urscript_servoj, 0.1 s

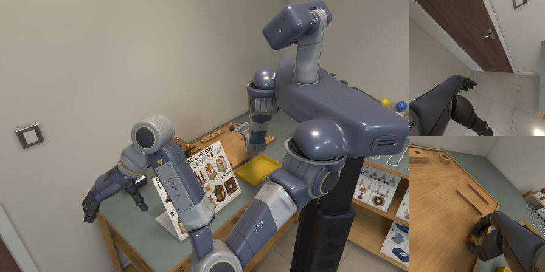R joints 94 32 -3 37 -29 -43 55, 2 -741 25, 0 0 -100, -62 -78 0, 18, tips 15 29 124, 24 62 125, 6 62 125, -10 40 59, -21 39 54. L joints 28 69 -32 98 36 -115 25, 535 209 504, 0 0 -100, -100 0 0, 96, tips 15 12 123, 21 -106 124, 4 -106 125, -13 -107 122, -28 -104 102. Torso joints 721. Base. Camera 338 689 963, -3 -87 -49, -100 6 -4
servoj([1.6436, 0.5638, -0.0536, 0.6538, -0.5132, -0.7459, 0.9519]) # right
rq_move(207) # right
set_thumb([0.015, 0.029, 0.124]) # right
set_index([0.024, 0.062, 0.125]) # right
set_middle([0.006, 0.062, 0.125]) # right
set_ring([-0.010, 0.040, 0.059]) # right
set_little([-0.021, 0.039, 0.054]) # right
servoj([0.4889, 1.2013, -0.5604, 1.7076, 0.6291, -2.0068, 0.4354]) # left
rq_move(0) # left
set_thumb([0.015, 0.012, 0.123]) # left
set_index([0.021, -0.106, 0.124]) # left
set_middle([0.004, -0.106, 0.125]) # left
set_ring([-0.013, -0.107, 0.122]) # left
set_little([-0.028, -0.104, 0.102]) # left
set_torso([0.721])
set_base([0.000, 0.000, 0.0000])

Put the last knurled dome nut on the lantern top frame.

servoj([1.6355, 0.5224, -0.0501, 0.7939, -0.4502, -0.8149, 0.8390]) # right
rq_move(247) # right
set_thumb([0.016, 0.040, 0.121]) # right
set_index([0.023, 0.056, 0.123]) # right
set_middle([0.006, 0.057, 0.123]) # right
set_ring([-0.010, 0.041, 0.058]) # right
set_little([-0.021, 0.040, 0.053]) # right
set_base([0.000, 0.000, 0.0002])
